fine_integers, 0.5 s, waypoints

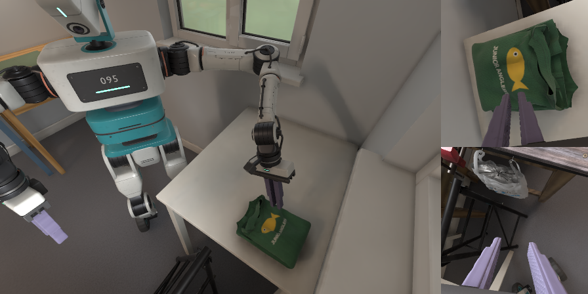R 448 -231 971, 17 0 -98, -73 -67 -13, 46. L 560 397 889, 38 10 -92, -79 -48 -38, 13. Base. Camera 808 106 1507, -65 25 -72, 37 93 -1
44761,-23057,97058,-28023,12409,-2468,4571,55975,39720,88936,-24542,14127,-4155,1304,0,0,0

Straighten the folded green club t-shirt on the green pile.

44875,-22723,97063,-28064,12297,-2467,4571,53111,43500,88920,-24961,13186,-3990,1304,2,1,-573
